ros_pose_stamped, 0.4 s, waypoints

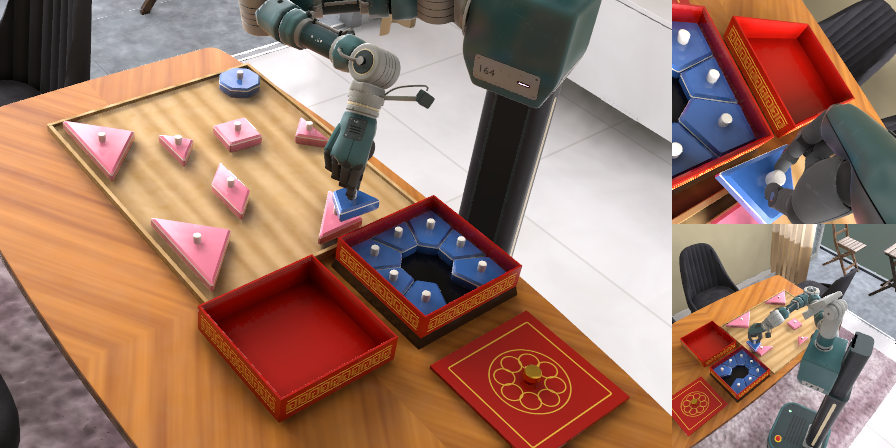R 432 -110 867, 0 0 -100, 97 24 0, 3, tips 16 34 124, 16 59 124, 7 45 63, -10 43 55, -22 42 51. Base. Camera 1622 486 1909, -68 -35 -65, -53 84 9
pose: {position: {x: 0.4324, y: -0.1096, z: 0.8674}, orientation: {x: 0.617, y: 0.787, z: -0.001, w: 0.002}}
gripper: {position: 0.0032}
thumb: {thumb_x: 0.0156, thumb_y: 0.0339, thumb_z: 0.1238}
index: {index_x: 0.0162, index_y: 0.0594, index_z: 0.1243}
middle: {middle_x: 0.0067, middle_y: 0.0448, middle_z: 0.0630}
ring: {ring_x: -0.0104, ring_y: 0.0431, ring_z: 0.0555}
little: {little_x: -0.0220, little_y: 0.0415, little_z: 0.0509}
base: {forward: 0.0000, left: 0.0000, turn_left: 0.000}

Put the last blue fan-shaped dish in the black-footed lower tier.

pose: {position: {x: 0.4502, y: 0.0402, z: 0.8679}, orientation: {x: 0.605, y: 0.796, z: 0.000, w: 0.003}}
gripper: {position: 0.0000}
thumb: {thumb_x: 0.0154, thumb_y: 0.0401, thumb_z: 0.1215}
index: {index_x: 0.0169, index_y: 0.0539, index_z: 0.1225}
middle: {middle_x: 0.0067, middle_y: 0.0448, middle_z: 0.0629}
ring: {ring_x: -0.0106, ring_y: 0.0434, ring_z: 0.0553}
little: {little_x: -0.0215, little_y: 0.0415, little_z: 0.0508}
base: {forward: 0.0000, left: 0.0001, turn_left: 0.000}
